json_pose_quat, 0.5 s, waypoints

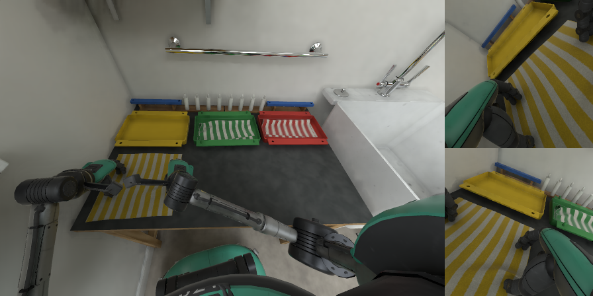R 418 76 16, 10 33 -94, 98 -21 3, 62, tips 16 12 125, 24 86 126, 7 92 125, -10 40 63, -21 39 57. L 452 255 15, 5 13 -99, -98 21 -2, 66, tips 14 -6 125, 23 -88 126, 6 -85 125, -10 -40 63, -21 -40 57. Base. Head -14 42. Camera 154 -21 501, 59 -18 -79, -24 -97 4
{"right": {"position": [0.418, 0.076, 0.016], "rotation": [0.097, -0.765, -0.620, -0.144], "gripper": 0.062, "thumb": [0.016, 0.012, 0.125], "index": [0.024, 0.086, 0.126], "middle": [0.007, 0.092, 0.125], "ring": [-0.010, 0.040, 0.063], "little": [-0.021, 0.039, 0.057]}, "left": {"position": [0.452, 0.255, 0.015], "rotation": [0.061, -0.628, 0.775, 0.035], "gripper": 0.066, "thumb": [0.014, -0.006, 0.125], "index": [0.023, -0.088, 0.126], "middle": [0.006, -0.085, 0.125], "ring": [-0.010, -0.040, 0.063], "little": [-0.021, -0.040, 0.057]}, "base": [0.000, 0.000, 0.000], "head": [-0.245, 0.733]}

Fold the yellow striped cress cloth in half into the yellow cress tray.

{"right": {"position": [0.418, 0.077, 0.012], "rotation": [0.101, -0.766, -0.619, -0.139], "gripper": 0.039, "thumb": [0.015, 0.022, 0.124], "index": [0.024, 0.076, 0.125], "middle": [0.006, 0.075, 0.125], "ring": [-0.010, 0.040, 0.058], "little": [-0.021, 0.040, 0.053]}, "left": {"position": [0.454, 0.256, 0.011], "rotation": [0.062, -0.628, 0.775, 0.033], "gripper": 0.035, "thumb": [0.016, -0.023, 0.124], "index": [0.023, -0.079, 0.125], "middle": [0.006, -0.079, 0.124], "ring": [-0.010, -0.041, 0.058], "little": [-0.021, -0.040, 0.053]}}
